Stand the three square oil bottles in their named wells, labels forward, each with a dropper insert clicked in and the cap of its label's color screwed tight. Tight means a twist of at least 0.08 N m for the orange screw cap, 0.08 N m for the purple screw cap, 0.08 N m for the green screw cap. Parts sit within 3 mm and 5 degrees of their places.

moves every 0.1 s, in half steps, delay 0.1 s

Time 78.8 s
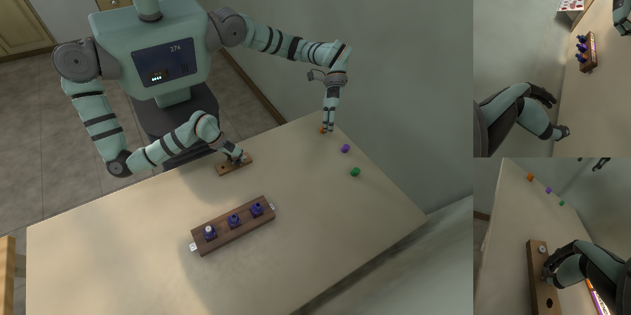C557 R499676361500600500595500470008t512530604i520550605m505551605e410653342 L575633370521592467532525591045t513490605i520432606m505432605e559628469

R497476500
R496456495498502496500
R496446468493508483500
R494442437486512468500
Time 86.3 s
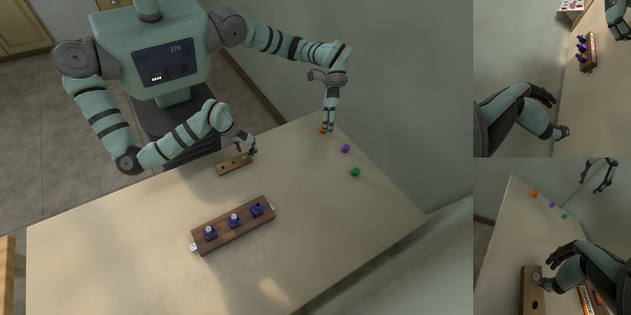C557 R509668366499600500598501479024t512521604i520558605m505558605e422644339 L575633370521592467532525591045t513490605i520432606m505432605e559628469

R497540500500500497500
R497534500
R497518500
hold
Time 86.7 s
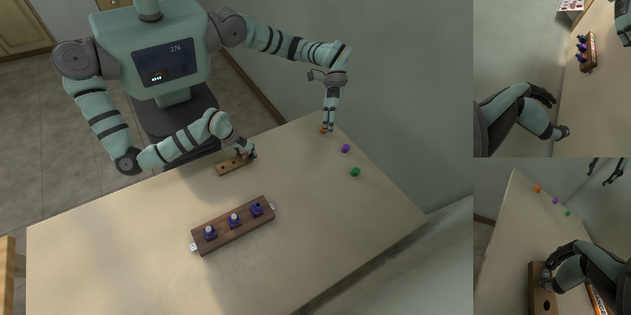C557 R510676366501600500598500479024t512521604i520558605m505558605e420647341 L575633370521592467532525591045t513490605i520432606m505432605e559628469

hold
hold
R497498500500504500500t500505500i500495500m500495500
R497496500500508500500
R499496502500506500500i500495500m500495500
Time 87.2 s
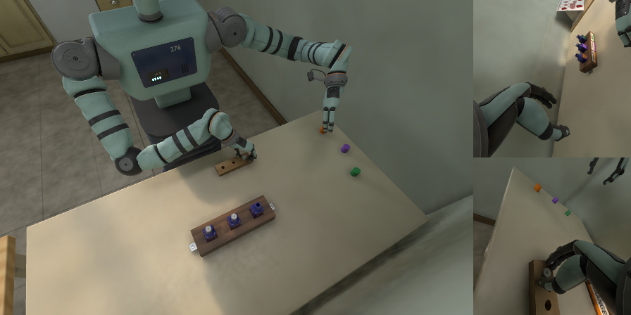C557 R509676366500600500597500477021t512522604i520556605m505556605e420648341 L575633370521592467532525591045t513490605i520432606m505432605e559628469

R499498502t500504500i500495500m500495500
Rt500504500i500495500m500495500
Rt500504500i500495500m500495500
Rt501500500i500495500m500499500
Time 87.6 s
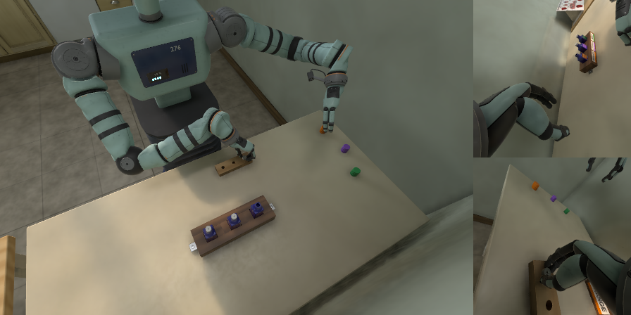C557 R510676366500600500597500475011t512526605i520550605m505550606e420648342 L575633370521592467532525591045t513490605i520432606m505432605e559628468

Rt500502499i500499499m500499499
Rt501507498i499498499m500497498
Rt501512497i499497499m500495498
Rt501514496i499495499m500494498
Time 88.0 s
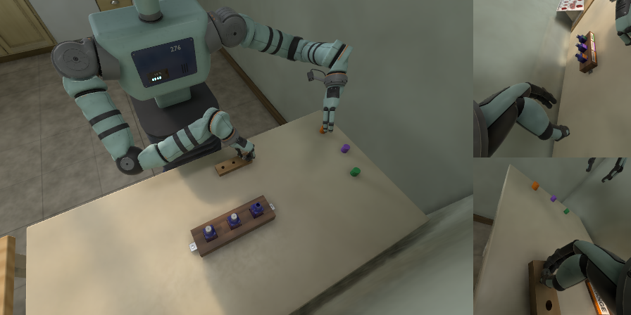C557 R510676366500600500597500475010t513527604i520549605m505549605e420648342 L575633370521592467532525591045t513490605i520432606m505432605e559628468

Ri499494498
R497494500m499493497
R497478500
R498458496498502496500i499494498
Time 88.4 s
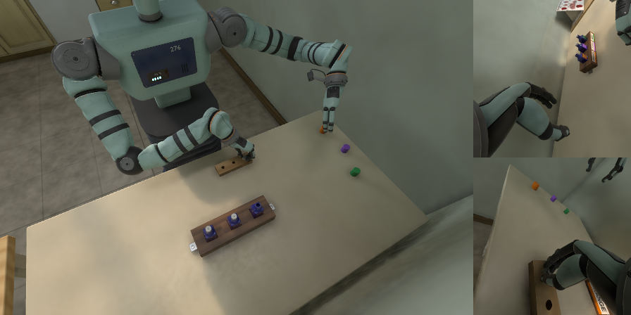C557 R509675366500600500597500475008t513528604i520549605m505549605e421647341 L575633370521592467532525591045t513490605i520432606m505432605e559628468

R499446470494506484500
R500442441489508470500
R504444419487512463500
R506446406487516463500
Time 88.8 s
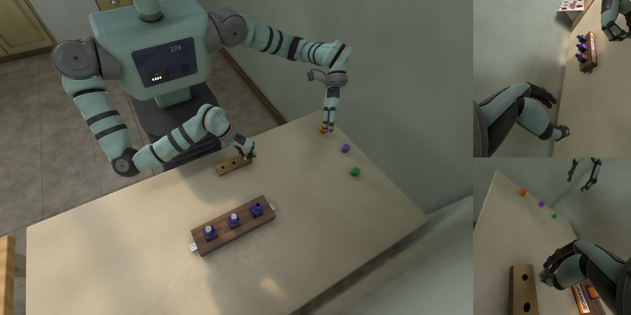C557 R511664357516599495594483471008t513528604i520548605m505549605e415646337 L575633370521592467532525591045t513490605i520432606m505432605e559628469

R508452400489516470500
R511456399494516478500e479476470
R513458396498516489500
R513462396501516498500
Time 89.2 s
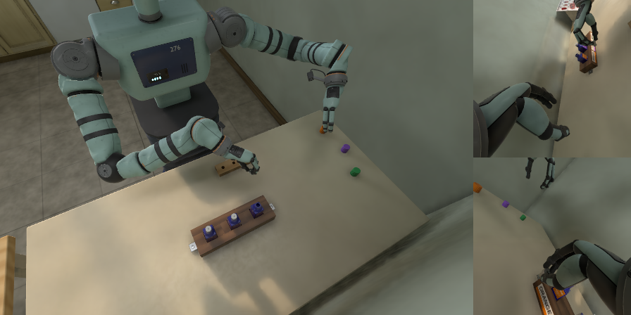C557 R514654335533593486585464462008t513528604i520548605m505549605e411641330 L575633370521592467532525591045t513490605i520432606m505432605e559628469

R513472403504516508500
R511482412507514515500
R506498443506510512500
R501512474501506506500
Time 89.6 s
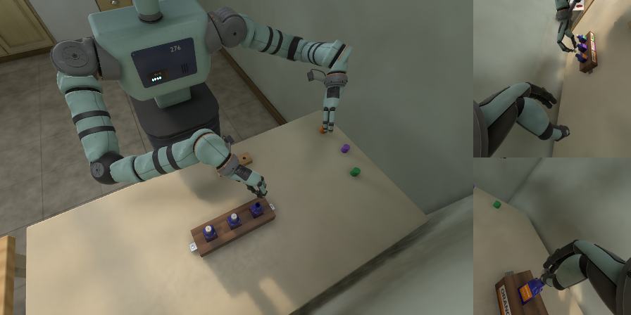C557 R518649314525596487583472451008t513528604i520548605m505549605e416632327 L575633370521592467532525591045t513490605i520432606m505432605e559628469

R499510492499502502500
R496502499
R496498502
hold
